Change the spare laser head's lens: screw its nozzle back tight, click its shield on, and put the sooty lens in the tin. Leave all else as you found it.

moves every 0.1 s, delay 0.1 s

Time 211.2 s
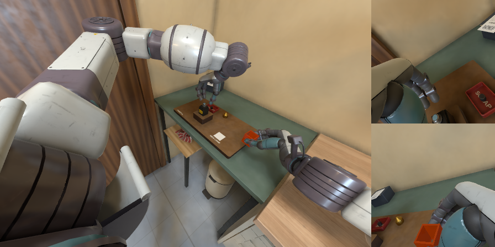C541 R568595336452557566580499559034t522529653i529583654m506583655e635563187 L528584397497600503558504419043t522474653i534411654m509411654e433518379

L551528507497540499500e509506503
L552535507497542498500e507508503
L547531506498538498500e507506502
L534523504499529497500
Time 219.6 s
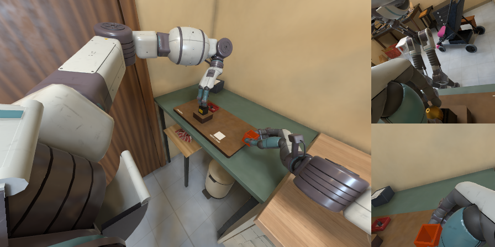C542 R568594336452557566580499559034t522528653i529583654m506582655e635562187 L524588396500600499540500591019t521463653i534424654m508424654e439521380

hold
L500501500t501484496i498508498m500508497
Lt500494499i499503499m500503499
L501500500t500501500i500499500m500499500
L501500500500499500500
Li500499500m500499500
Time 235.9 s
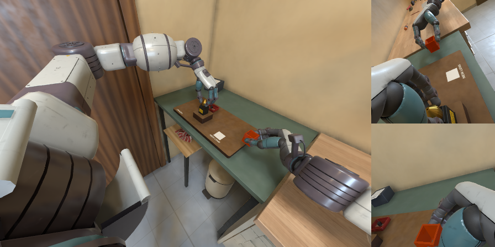C542 R568594336452557566581499559034t521529653i529583654m505582655e635562187 L524589396501600501437500578019t523462653i533422654m508422654e410531374

Rt500529492m502489496 L501499500499556501500t499473491e558481517
L502499499499556501500
L502499499500556502500e554482510
L501499499500552502500e547484507
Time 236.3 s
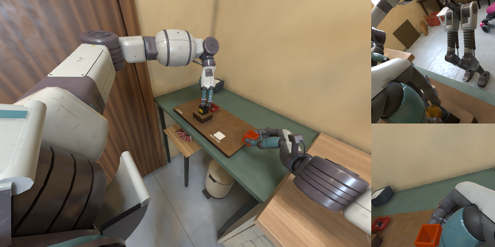C542 R568594336452557566580499559034t520529653i530583654m507583655e635562187 L524588396502600500511500599019t522462653i533423654m508422654e431525379

L501499499500534502500
L501499499500514502500
hold
hold
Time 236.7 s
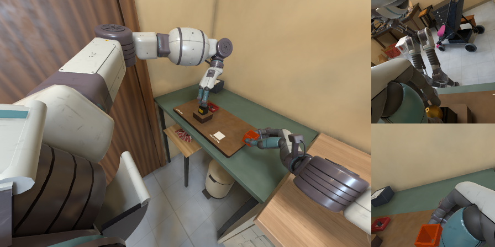C542 R568594336451557566580499559034t520529653i530583654m507583655e635562187 L524588396500600500540500591019t522462653i533423654m508422654e438522380

Rt503529492m500488496
hold
Lt499473490i499513496
L500498499
hold
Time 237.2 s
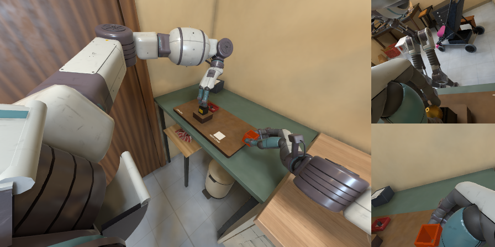C542 R568594336452557566580499559034t520529653i530583654m506583655e635562187 L524588396500600500540500592019t522462653i533423654m508422654e439522380

hold
Lt499486496i499506498m500507497
L500499499500501500500t501500500i499500500m500501500
L500499499500500500500t500501500i500499500m500499500
Rt504529492 Li500499500
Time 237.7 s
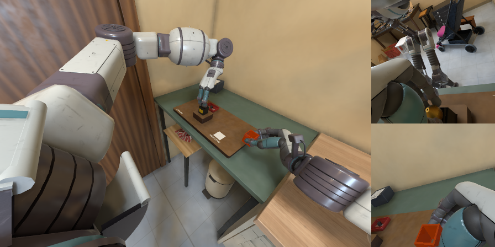C542 R568594336452557566580499559034t520529653i530583654m506583655e635562187 L524588396500600500540500592020t522463653i534423654m508421654e439522380

Lt499500500i500499500m500499500
L500499500500497500500i500499500m500499500
L501499500500479500500t499504500i500495500m500495500e486502498
L500500500500458500500t500506500i500493500m500494500
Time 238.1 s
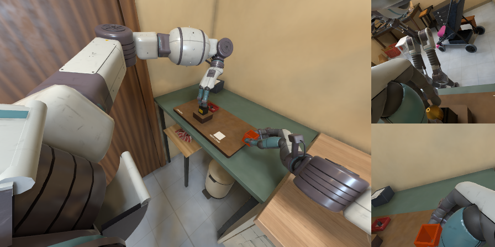C542 R568594336452557566580499559034t521529653i530583654m506583655e635562187 L524588396500600500539500592024t522465654i534421654m508420655e439522380

L499500501500447500500t500504500i499493500m500496500e455509492
L498500501500444499500i499497500
L499499500500444499500i499500500m501500500
L499500499499445499500e444519483
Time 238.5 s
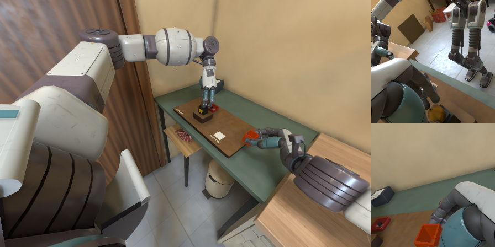C542 R568594336452557566580499559034t521529653i530583654m506583655e635562187 L524588396499600501464499593035t521470654i534413654m508415655e418528376

L500499499500446498500i500501500
L500499499500447498500
L499500499500451498500
L500500500500455498500
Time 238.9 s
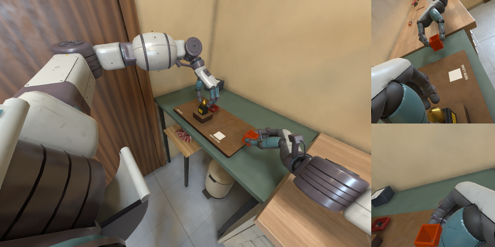C542 R568594336451557566580499559034t521529653i530583654m506583655e635562187 L524588396498600500414498552035t521470654i533414654m509415655e403533370

L500500500500458499500
L501500499501460499500
L500500499501461499500
L500501499501462499500
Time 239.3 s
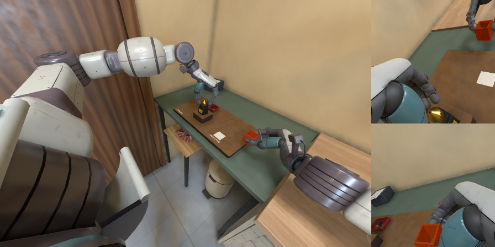C542 R568594336451557566580499559034t521529653i530583654m506583655e635562187 L524588396499600499400499493034t521470654i533415654m509415655e392539365

L500500500501462499500
Rt504530492 L500501500501462500500
L500501500501460500500
L501501500501458500500
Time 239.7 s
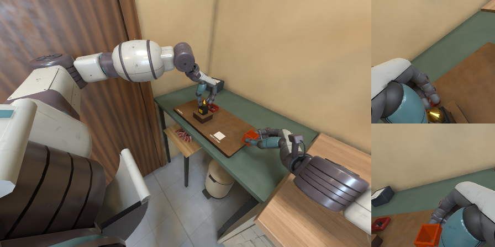C542 R568594336452557566580499559034t522529653i530583654m506583655e635562187 L524588396500600499418500443034t521470654i533415654m509415655e390540363

L501501500500455501500
Re500500500 L501500500500452501500e538479520
L501501500501449502500
L500500501501447502500
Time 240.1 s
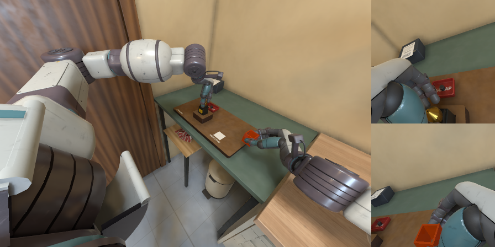C542 R568594336452557566580499559034t522528653i530583654m506583655e635562187 L524588396501600498467499406034t521470654i533415654m509415655e399536369

L500501500501446502500e560474521
L500500501501445502500e561471517
L501500501500445503500
L500501500500444503500e556480510
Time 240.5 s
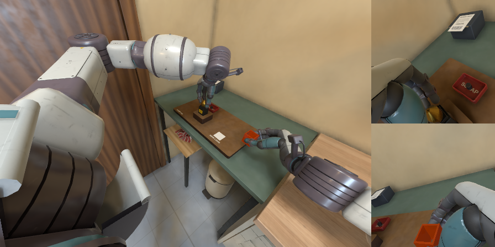C542 R568594336452557566580499559034t522529653i530583654m506583655e635563187 L524589396502600500541499409034t521470654i533415654m509415655e421526377

L501499500500444502500e551472505
L500499500500448502500e543466500
L499499500500466502500
L499499500
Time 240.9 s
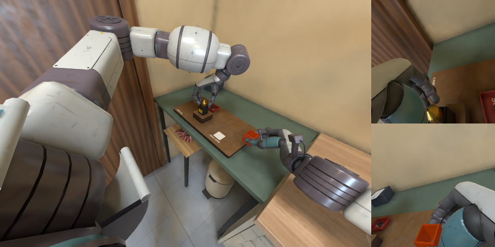C542 R568594336452557566580499559034t522529653i530583654m506583655e635562187 L524588396501600500595499469034t521470654i533415654m509415655e441514379

hold
hold
hold
hold
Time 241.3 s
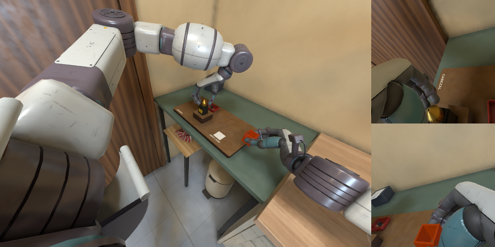C542 R568594336452557566580499559034t522529653i530583654m506583655e635562187 L524588396500600500597500474034t521470654i533415654m509415655e442513379

L500501500
L500502501
hold
hold
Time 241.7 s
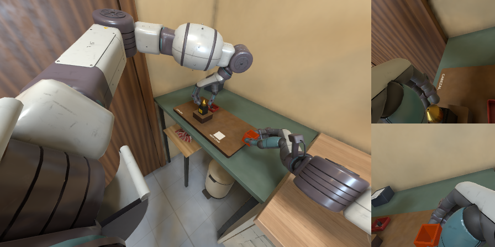C542 R568594336452557566580499559034t522529653i530583654m506583655e635562187 L524588396500600500597500474034t521470654i533415654m509415655e442514379

hold
L500499499t500497500i500501500m500502500
L499499499500501500500t500494500i500504500m500505500
Lm500505500
L499500501500502500500t500495500i500504500m500506500
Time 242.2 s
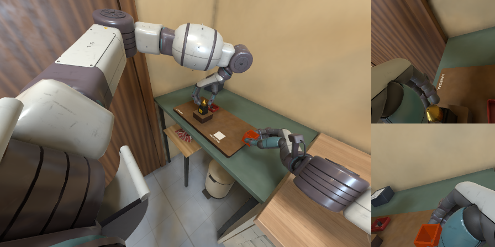C542 R568594336452557566580499559034t522529653i530583654m506583655e635562187 L524588396500600500596500474030t521467654i533416654m509417655e442514379

L500500501500503500500t500500499i500504501m500506500
L500500500500504500500i500504500m500501499
L500500500500508500500i500505500m500500499
L500500500500514500500i500506500
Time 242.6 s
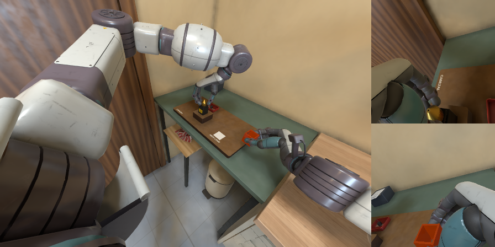C542 R568594336452557566580499559034t522529653i530583654m506583655e635562187 L524588396500600500595500470024t521466653i533421655m509421655e441514379

L500500500500523500500t501492499i500504499m499505499e487499498
L500500499500532500500t502476493i498510496m499513495
L500500499500541500500t504462486i497517493m499519492
L499500499500547499500t504459483i497519492m499520491e457520495
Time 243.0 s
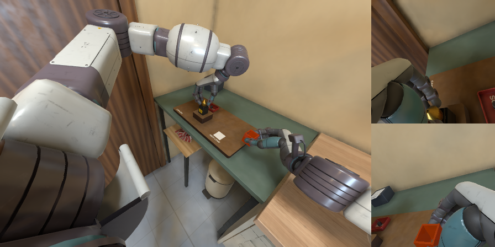C542 R568594336451557566580499559034t522529653i530583654m506583655e635562187 L524588396500600500582500442020t522464653i534424655m509423654e436514378

L499500499500550499500i497521492m499521491e448530493
L499500499500551499500t503460483
L499500500500550499500m498521490
L500500500499550498500i496520492
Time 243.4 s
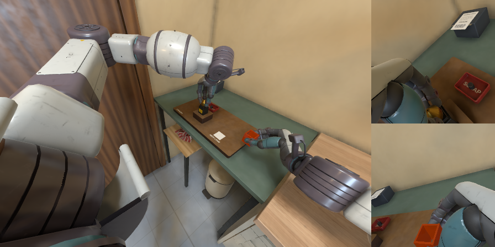C542 R568594336451557566580499559034t522529653i530583654m506583655e635562187 L524588396499600500527500404018t523462653i534424654m510423654e418523375

L500499499499549498500
L499499500500548498500
L499499500500546498500
L500499500499544498500
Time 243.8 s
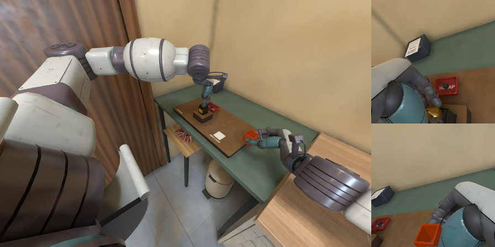C542 R568594336451557566580499559034t522529653i530583654m506583655e635562187 L524588396498600501452500412018t523462653i533424654m508423654e395537366

L500499501499541498500
L500498501499539498500
L500498501499538498500
L500498501499538498500
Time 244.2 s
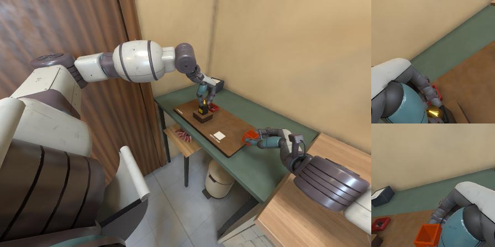C542 R568594336452557566580499559034t522529653i530583654m506583655e635562187 L524589396499600501415499447018t523462653i533424654m507424654e390541363

L500499501499537499500t502460483m500520491
L501498501499537499500
L501498501499538500500
L501499500499540500500
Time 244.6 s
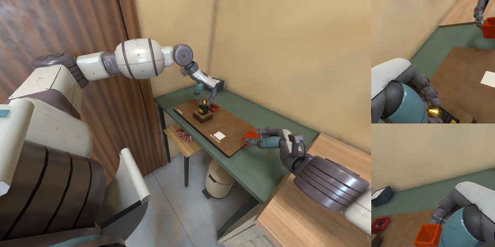C542 R568594336452557566580499559034t522529653i530583654m506583655e635562187 L524589396500600501400500498018t523462653i533424654m508423654e391540364

L501499500499543500500e530484515
L501499500498545500500
L501499501499547501500t501460482e545480519
L501500500499547501500
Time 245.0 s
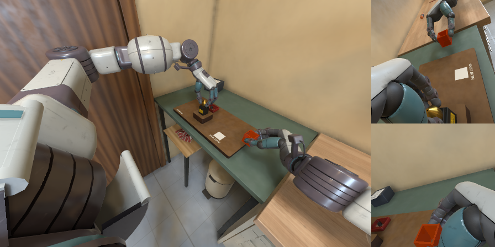C542 R568594336452557566580499559034t522529653i530583654m506583655e635563187 L524589396500600501416500555018t523462653i533424654m508423654e402535370

L502498500499537501500
L502499500499525501500
L501499500499517501500e521492506
L501499500500515501500
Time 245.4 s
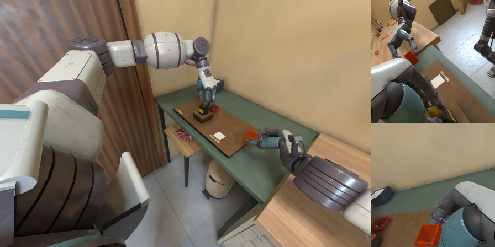C542 R568594336452557566580499559034t522529653i530583654m506583655e635562187 L524589396500600500455500589018t522462653i533424654m508423654e416530376

L501499500500515501500
L501499500500517501500
L501499500500521500500
L501499500500526500500e525491505
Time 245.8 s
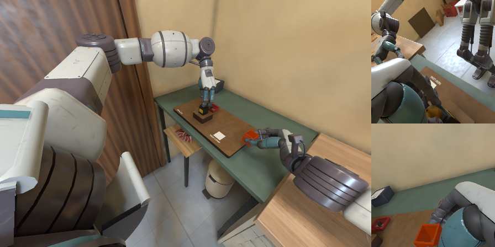C542 R568594336452557566580499559034t522529653i530583654m506583655e635562187 L524589396500600500476500597018t522462653i533424654m508423655e423528378

L501499500500529501500
L501499499500530501500t501461483m499521490e527489504
L501500499500530501500
L501499500500528501500e522491502
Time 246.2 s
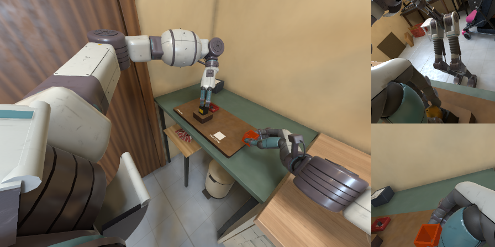C542 R568594336452557566580499559034t522529653i530583654m506583655e635562187 L524589396501600500514500599018t523462653i533424654m508423654e433525379

L501499499500518501500
Lt497461483
L500499499
L500499500500501500500
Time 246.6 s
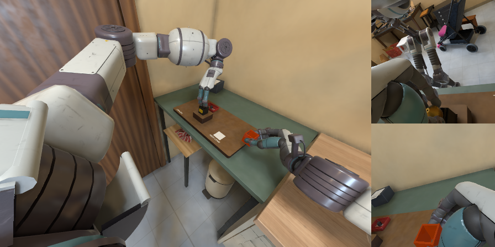C542 R568594336452557566580499559034t522529653i530583654m506583655e635562187 L524589396500600499539501592017t526462653i533424654m507425654e438523380

Lt495461483m501519490
hold
hold
Lt494461483
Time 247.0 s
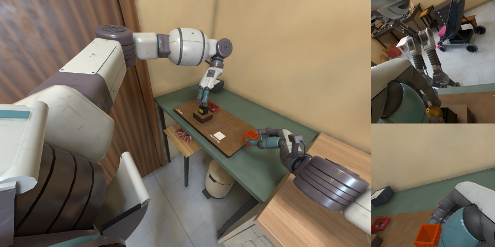C542 R568594336452557566580499559034t522529653i530583654m506583655e635562187 L524589396500600499539501592017t525462653i533424654m507424654e439523380

L500499499501502500500
L500500499501510500500
L500500499500518500500t493461483
L500500499500522500500
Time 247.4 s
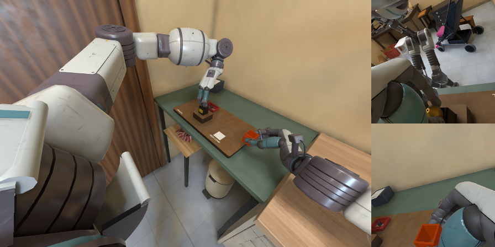C542 R568594336452557566580499559034t522529653i530583654m506583655e635562187 L524589396501600500547500588017t525462653i534424654m507424654e440523380

L500500500501521501500e510494500
L500499500501514501500t490462483
L500499500501507501500
Lt486463482i497523491
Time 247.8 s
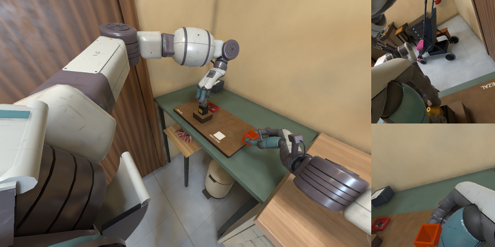C542 R568594336451557566580499559034t522529653i530583654m506583655e635562187 L524589396500600500564500577016t529461652i534423655m507425654e443522380

hold
Rt504533490i500480494 Lt494472489i497517494m501514493
Rt504535489i499479493m500488495 L500499499t495490497i498506498m501505498
R499499501i499478493 Lt500501500i499499500m500499500
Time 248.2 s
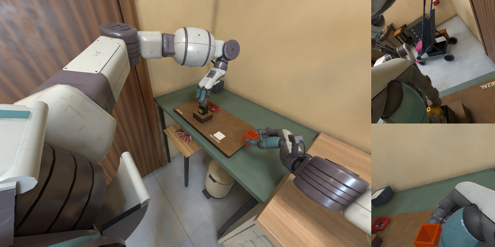C542 R568594336452557566580499559034t522529653i530583654m506583655e635562187 L524589396500600500565500576016t530460652i534423655m507425654e443522380

R493495508 L500500499
R486490518501500499500e498498525 Lt499501500i499499500m500499500
R476483532502500499500e494497544 L500500500i499499500m500499500
R468477543503500499500e490496557 L500500501500500500500t498502500i500497500m500497500
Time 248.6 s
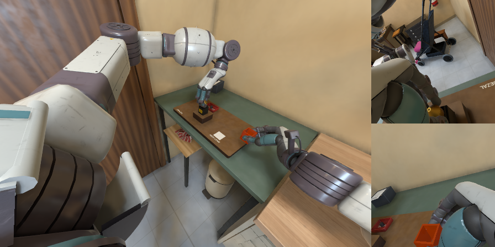C541 R565592339452557566580499559034t522529653i529583654m506582654e634562192 L524589396500600500566500575020t531463653i534421655m507424654e443521381

R463473549503500499500e486496563 Lt495506500i500493500m500492500
R462472550504500499500e482493564 L500499500t492511500i500489499m501487499
R462472550504500499500e479492562 L500490499t493512500i500489500m502487500
R463472549504500499500e476492559 L498479500m502491500
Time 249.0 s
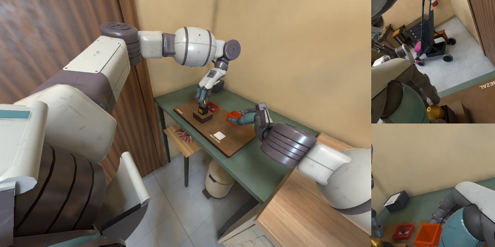C542 R551582358452555568580496560034t522529653i529583654m506582654e629560216 L524588396500600500566500575033t526469653i534414655m507416654e443521380

R462474549503500499500e472490559 L491470503505501499500
R462478550503500499500e469492557 L480470508510501498500e474486494
R463486548e467496552 L463478514520500496500e453492490
R467495543502501499500e468501544 L449490520528500495500e434507487
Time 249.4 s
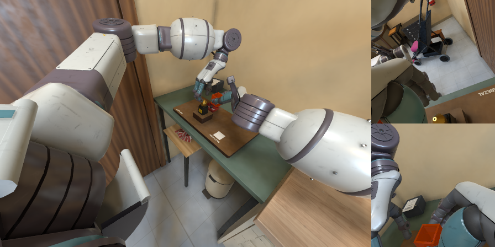C542 R536571378452553570580492560034t522529653i529583654m506582654e618555240 L520578398501600507567494574049t522477653i534407655m509407654e438517379

R476510531e475509530 L440499523532500494500e426524483
R486522519e484516516 L440503524533500493500t499500501e426537479
R496526508e492519505 L445505522531500494500e433544477
R501524502e497517500 L452504520527500495500t499500500e443542476
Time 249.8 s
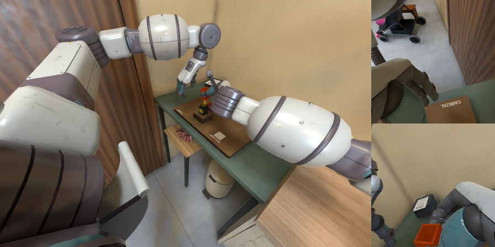C542 R526574392453552571580491559034t522529653i529583654m506582654e609558254 L499576408509588547564459564050t522477653i534407655m509407654e410526373

R501520499e499514498 L464503515521499497500
R501517499e499512498 L476502510514499498500
R500510500e500505498 L489500505507500500500
Re500503499
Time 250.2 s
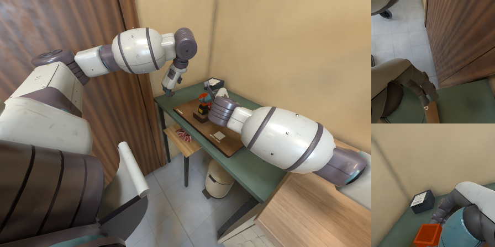C542 R525582393453552572580490559034t522529653i529583654m506582654e607564254 L483576416513568572561437548050t521477653i534407655m509407654e391539364

hold
L500501500500499500500
hold
hold
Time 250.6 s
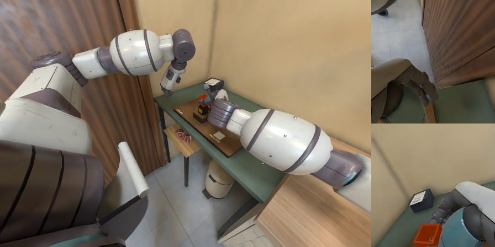C542 R525584393453552572580490559034t522529653i529583654m506582654e607564254 L481576416513567573561437547050t521477653i534407655m509407654e390540364

hold
L501500500
R501501499
R501502497501499501500
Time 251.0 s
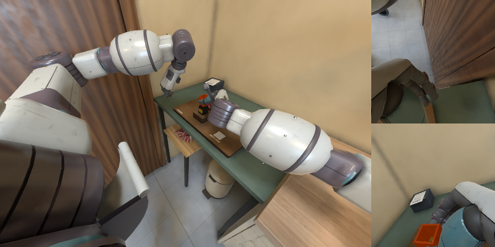C542 R525583393453552572580490559034t522529653i529583654m506582654e607564254 L481576416513567573561437547050t521477653i534407655m509407654e390540364

R501503496502499501500
R500504498
R500504500
Rt502535489m500488496
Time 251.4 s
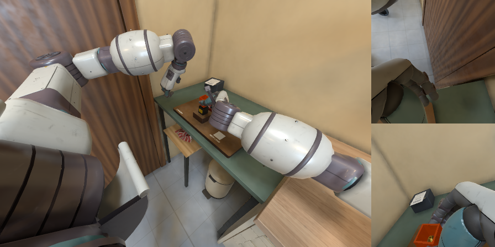C542 R526584392452550572580490560034t522529653i529583654m506582654e607567252 L482576416513567573561437547050t521477653i534407655m509407654e390539364

R500502502
R501501505
R501501506499500500500
R501501505497500500500
